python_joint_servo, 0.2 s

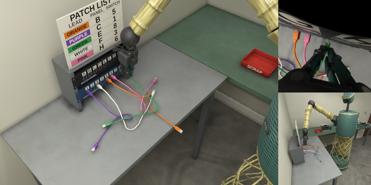R joints 132 33 13 103 -64 -37 71, 759 -386 113, 13 -8 -99, -55 -83 -1, 13. Torso joints 719. Base. Camera 496 615 1029, 14 -68 -72, -98 -18 -2
arm.servo_j([2.307, 0.575, 0.226, 1.798, -1.122, -0.653, 1.233])
arm.gripper.move(0.013)
torso.move(0.719)
base.move(0.000, 0.000, 0.000)

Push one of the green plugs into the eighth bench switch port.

arm.servo_j([2.296, 0.579, 0.232, 1.773, -1.115, -0.659, 1.213])
arm.gripper.move(0.000)
